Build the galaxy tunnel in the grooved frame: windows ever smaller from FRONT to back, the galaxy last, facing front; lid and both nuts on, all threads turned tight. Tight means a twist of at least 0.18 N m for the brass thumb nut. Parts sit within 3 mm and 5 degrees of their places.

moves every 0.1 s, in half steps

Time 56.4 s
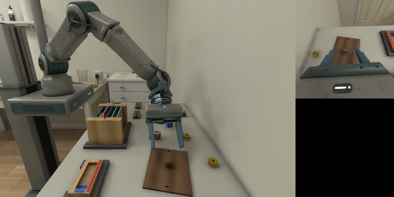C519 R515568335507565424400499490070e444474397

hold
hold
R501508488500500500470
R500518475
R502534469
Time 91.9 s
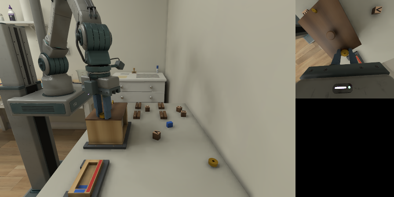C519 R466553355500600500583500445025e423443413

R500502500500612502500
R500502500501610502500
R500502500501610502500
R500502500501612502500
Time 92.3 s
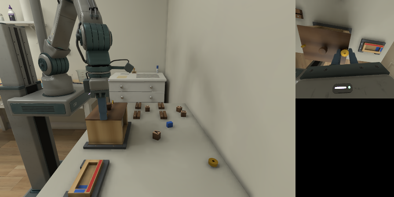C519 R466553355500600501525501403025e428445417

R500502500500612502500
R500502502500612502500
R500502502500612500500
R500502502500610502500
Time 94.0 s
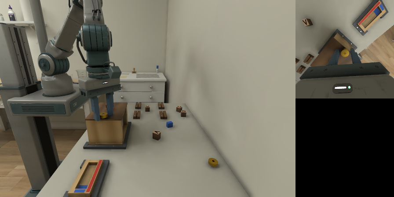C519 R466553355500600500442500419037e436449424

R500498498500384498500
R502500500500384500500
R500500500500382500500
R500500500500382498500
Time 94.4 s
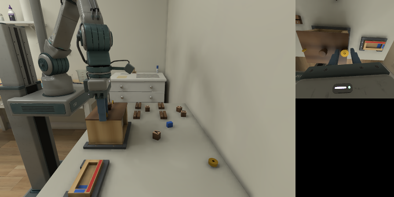C519 R466553355499600501526501403037e430446419

R500498500500382498500
R500498502500384498500
R500500502500384500500
R500500500500382500500
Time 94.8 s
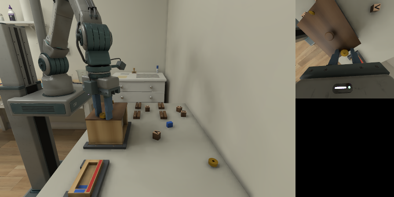C519 R466553355500600501591500458037e424444414

R500500500500382500500
R500500500500384498500
R500500500500384498500
R500500500500384500500
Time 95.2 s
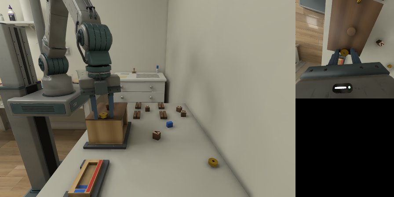C519 R466553355500600501590499544037e419443409

R500500502500382500500
R500500502500382500500
R498500500500384500500
R500500500500384500500
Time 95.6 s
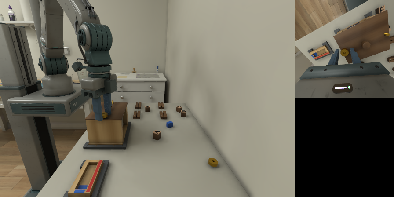C519 R466553355500600501523499597037e414443404

R500500500500384500500e472502470
R498500500500382500500
R498500500500382498500
R500500500500384498500
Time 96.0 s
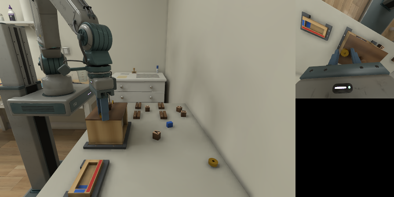C519 R466553355500600501439499579037e408443399

R500500500500384500500
R500500500500384500500
R500500500500400500500
R500500500500432500500
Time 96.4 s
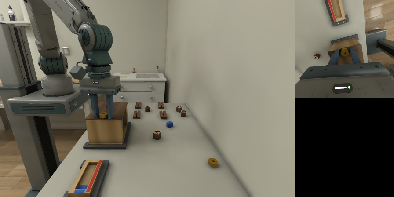C519 R466553355500600501401500517037e404445394

R500500500500462500500
hold
R500500500500498500463
R500500500
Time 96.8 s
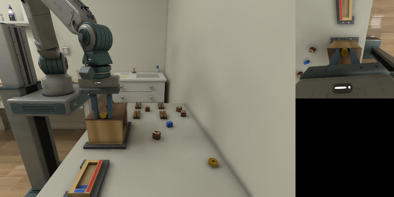C519 R466553355500600501400500491032e403445392

hold
R500500500500500500500
R500500500500526500500
R500500500500572500500
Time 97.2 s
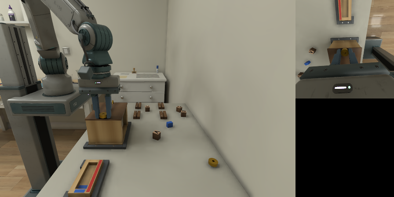C519 R466553355500600501400500499024e403445393

R500500500500606500500
R500500500500616500500
R502500500500616500500
R502500500500616500500
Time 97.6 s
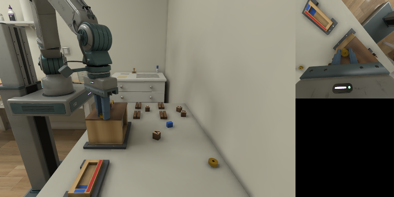C519 R466553355500600501432499573024e408443398

R502500500500616500500
R502500500500616502500
R502500500501618502500
R502500500500618500500
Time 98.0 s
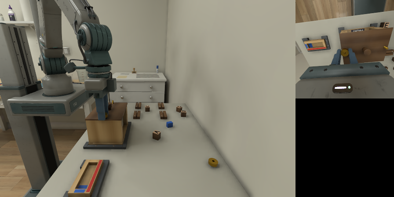C519 R466553355500600501513499599024e414443404

R502500500500616500500
R502500500500616500500
R502500500500616500500
R502500500500616500500
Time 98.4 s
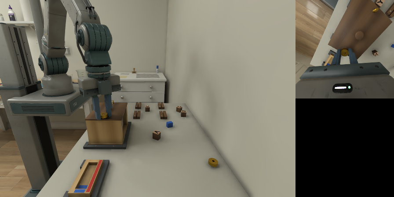C519 R466553355500600501585499553024e419443409

R502500500501616502500e518504517
R502500500501616502500
R500500500500616500500
R500502500500618500500
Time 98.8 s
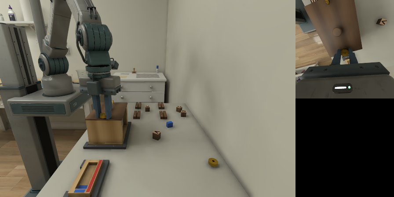C519 R466553355500600501595500469024e423444413

R502500500500618502500
R502500500501616502500
R500502500501616502500
R500502500500616502500
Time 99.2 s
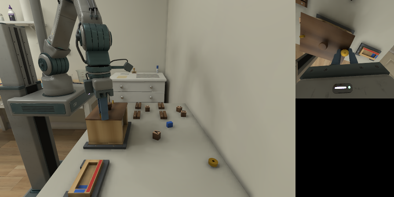C519 R466553355500600501537501407024e429445418

R500502500500608502500
R502500500501594502500
R502500500502578500500
R502500500500564500500
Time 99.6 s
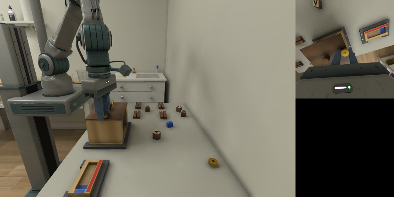C519 R466553355500600501468501405024e435448422

R500502500500546500500
hold
hold
hold
R500500502500502500500
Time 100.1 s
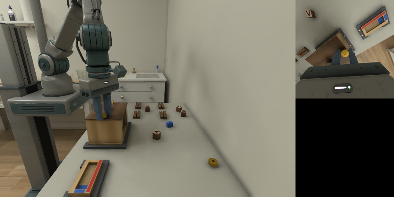C519 R466553355500600501450500413025e436449424

R500500502500502500512
hold
R500500500
hold
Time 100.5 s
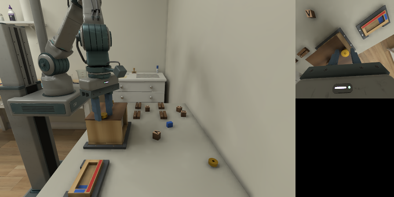C519 R466553355500600501449500414037e436449424

hold
R500500500
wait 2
R500484500
R504470499500496502500
R524466494499480504500
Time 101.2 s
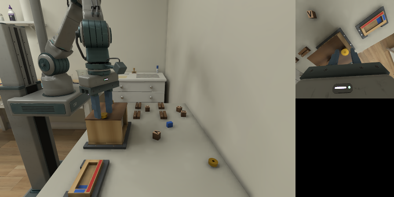C519 R467551355500600501449500414037e435448425

R546472489496460507500
R557484486495432513500
R557494486494408517500
R549500486493396519500
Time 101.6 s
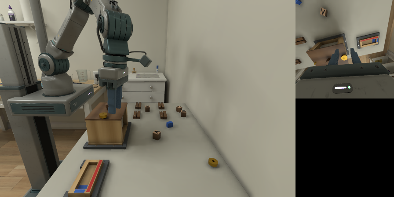C519 R478546352491599495497495400037e439452423

R543502486495396519500
R538504487498396522500
R538506487498396522509
R540506488500396525500
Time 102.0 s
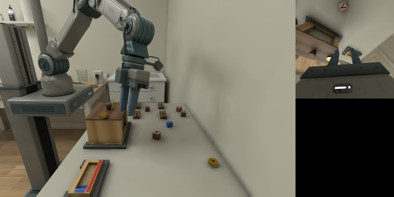C519 R487547349484597483569499428045e443456421

R540504489500396525500
R540506488499398527500
R540508488501398527500
R542508488501398529500
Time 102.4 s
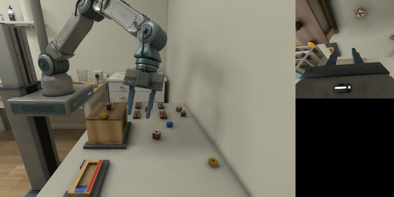C519 R494548347483594471598514487046e445459419

R545508487500398531500
R544508488498398531500
R544510488498398532500
R542510490497398534500
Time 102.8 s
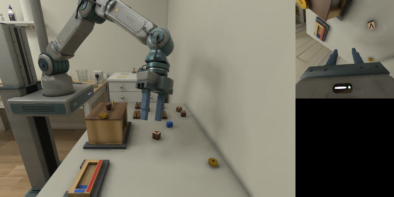C519 R504550344488591460573535558046e446462417

R544510488496400534500e499508479
R546510489493400535500e499508479
R546510489491400537500e501510482
R548512491486400538500e500512484
